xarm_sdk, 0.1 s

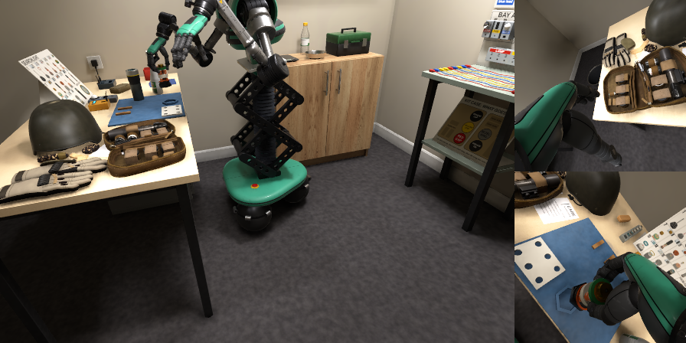R 464 -6 926, -12 -4 -99, 92 37 -12, 32, tips 15 21 124, 24 69 125, 6 68 125, -10 43 56, -22 42 51. L 346 478 1031, 0 1 -100, -85 -53 -1, 96, tips 15 12 123, 21 -106 124, 4 -106 125, -12 -107 122, -28 -104 102. Base. Camera 399 1543 1207, -20 -84 -51, -96 26 -5
right.set_servo_cartesian([464.0, -5.6, 926.4, -173.1, -0.5, 111.7])
right.set_gripper_position(286)
right.move_thumb(15.1, 21.3, 124.0)
right.move_index(23.6, 69.4, 125.0)
right.move_middle(5.6, 67.7, 124.6)
right.move_ring(-10.3, 43.2, 56.1)
right.move_little(-22.0, 41.8, 50.5)
left.set_servo_cartesian([346.1, 478.4, 1030.6, -179.6, 0.7, -57.9])
left.set_gripper_position(850)
left.move_thumb(15.1, 12.0, 123.1)
left.move_index(21.1, -105.7, 124.2)
left.move_middle(4.0, -106.2, 125.3)
left.move_ring(-12.5, -106.9, 121.5)
left.move_little(-28.1, -104.4, 102.2)
base.move(0.0, 0.0, 0.0)

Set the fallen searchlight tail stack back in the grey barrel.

right.set_servo_cartesian([463.4, -5.6, 927.8, -173.1, -0.4, 111.7])
right.set_gripper_position(151)
right.move_thumb(16.0, 36.4, 120.8)
right.move_index(21.7, 60.1, 122.9)
right.move_middle(5.2, 60.1, 122.1)
right.move_ring(-10.6, 42.7, 55.9)
right.move_little(-21.3, 40.9, 51.0)
left.set_servo_cartesian([345.4, 478.4, 1030.9, -179.6, 0.6, -57.9])
base.move(1.6, -2.3, -0.4)
